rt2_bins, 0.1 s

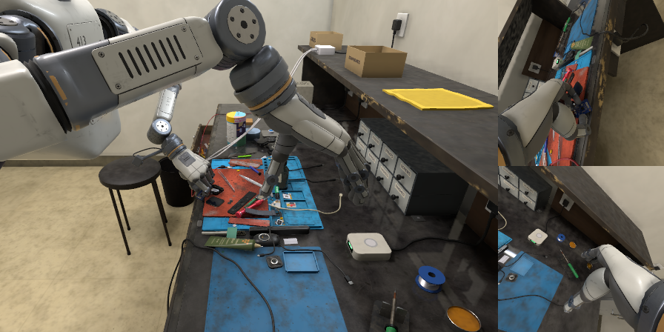R 481 -271 283, 0 0 -100, 100 0 0, 96, tips 15 -12 123, 21 106 124, 4 106 125, -13 107 122, -28 104 102. L 273 142 7, 32 14 -94, -66 74 -12, 13, tips 17 -26 106, 18 -64 107, 7 -43 73, -10 -40 65, -21 -39 59. Camera 389 -630 506, 2 89 -46, 100 -2 1

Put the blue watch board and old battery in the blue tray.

0 128 128 128 128 128 128 0 128 128 128 128 128 128 128 128 128 128 128 128 128 128 128 128 128 128 128 128 128 233 128 128 128 128 128 128 128 128 128 128 128 127 128 128 127
